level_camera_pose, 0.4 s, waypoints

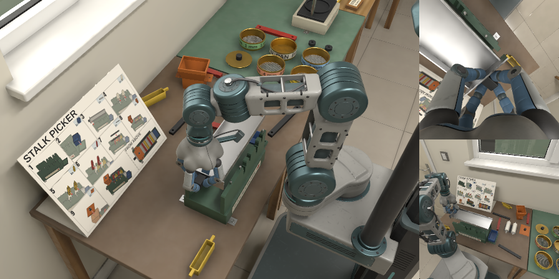R -23 913 661, -1 100 -1, -47 -1 -88, 27, tips 0 -23 157, 16 0 156, 0 24 158, -17 0 156. Camera 1115, 0 75 66, 100 0 0
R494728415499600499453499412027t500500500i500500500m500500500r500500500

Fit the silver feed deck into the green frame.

R494745415500600501453501412013t500536474i458501463m500447452r543501462
